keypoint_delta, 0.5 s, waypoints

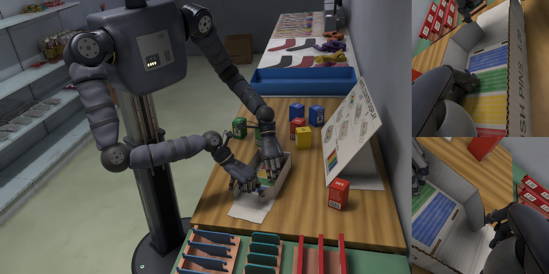R 52 775 956, 0 100 0, 89 -1 -45, 71, tips 15 -12 123, 15 105 124, 6 43 74, -10 40 66, -21 39 60. L 152 810 1108, 1 100 -4, -3 4 100, 96, tips 14 13 122, 21 -106 124, 3 -103 126, -12 -107 122, -21 -38 55. Base. Camera 825, -6 49 87, 99 12 0

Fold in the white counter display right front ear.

R525500503536511477531484495t500500500i500501500m500500500r500500500l501500501 L502515498496496510498506510t501497501i500500501m497500502r499500500l500500500 B500500500
